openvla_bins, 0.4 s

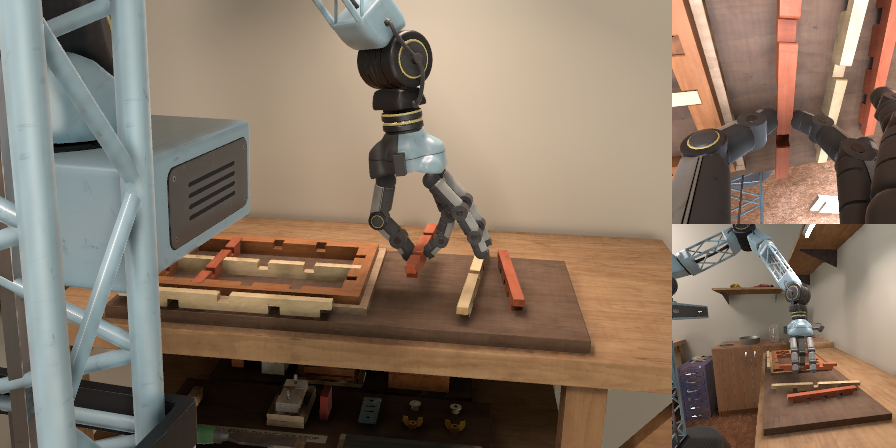R 125 32 1269, 15 96 23, 96 -8 -28, 9, tips 0 -17 175, 30 95 176, 0 15 177, -30 96 176. Base. Camera 1308, 1 -96 -27

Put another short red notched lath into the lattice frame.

64 119 133 130 116 131 0 128 128 128 128 128 128 128 128 128 128 126 129 128 128 128
